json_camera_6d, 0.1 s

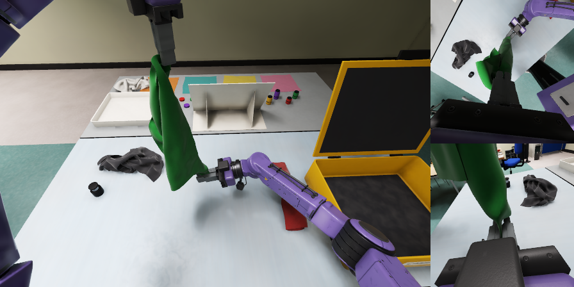R -54 123 697, -96 22 15, -5 -72 69, 7. L -98 -174 385, 0 70 72, 55 60 -59, 2. Base. Head 9 46. Camera 721, 0 -70 -72
{"right": {"position": [-0.054, 0.123, 0.697], "rotation": [-0.264, -0.661, -0.703, -0.055, -0.717, 0.695], "gripper": 0.007}, "left": {"position": [-0.098, -0.174, 0.385], "rotation": [0.837, -0.393, 0.380, 0.546, 0.599, -0.586], "gripper": 0.002}, "base": [0.000, 0.000, 0.000], "head": [0.151, 0.800]}

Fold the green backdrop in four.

{"right": {"position": [-0.011, 0.103, 0.680], "rotation": [-0.421, -0.614, -0.668, -0.055, -0.717, 0.695], "gripper": 0.000}, "left": {"position": [-0.119, -0.171, 0.387], "rotation": [0.838, -0.391, 0.380, 0.545, 0.599, -0.587], "gripper": 0.002}, "base": [0.000, 0.000, 0.000], "head": [0.151, 0.801]}
